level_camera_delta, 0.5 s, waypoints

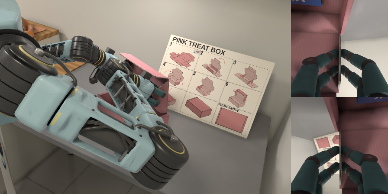R 99 472 746, 68 57 47, -56 -1 83, 0, tips 18 -5 131, 19 8 131, -19 8 130, -19 -6 130. L -32 473 910, 60 56 57, -69 1 72, 0, tips 19 7 130, 19 -6 130, -19 -8 129, -19 6 130. Base. Camera 633, 6 54 84, 99 -11 0

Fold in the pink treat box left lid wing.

R472534478535500458500t500513494i500481490m500483491r500515493 L473534476535500458500t500488494i500516491m500513493r500484492 B500500500
